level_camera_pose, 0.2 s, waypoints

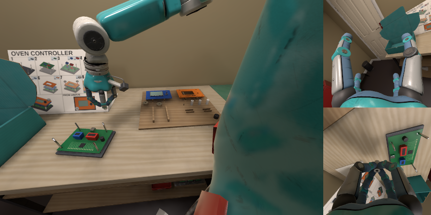R -213 222 330, -21 97 10, -88 -15 -45, 8, tips 0 -11 122, 11 0 123, 0 11 123, -11 0 123. L -453 -25 -266, -60 7 80, 78 -17 60, 126, tips 0 73 123, 73 0 123, 0 -73 123, -73 0 123. Base. Head -55 36. Camera 343, 0 59 81, 100 0 0
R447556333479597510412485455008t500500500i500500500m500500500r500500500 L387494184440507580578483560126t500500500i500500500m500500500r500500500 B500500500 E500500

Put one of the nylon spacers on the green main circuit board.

R434556327478597506419485443000t500511494i485500491m500484491r515500491
